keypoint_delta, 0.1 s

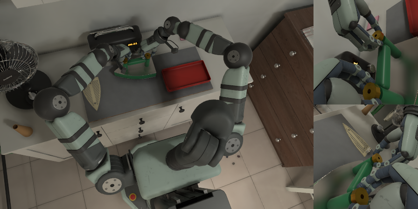R 42 869 542, 1 100 1, -97 1 -23, 21, tips 13 22 104, 20 55 106, 6 55 105, -8 34 49. L -64 869 509, 1 100 0, -53 0 -85, 19, tips 11 -23 104, 21 -56 105, 5 -55 105, -9 -35 49. Base. Camera 1016, 9 94 32, 100 -10 0

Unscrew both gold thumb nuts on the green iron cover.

R499500498481499509521499495t500514497i500492497m500496498r500500499 L501499501518500509482501491t504486496i499506498m500506498r500499498 B500500500
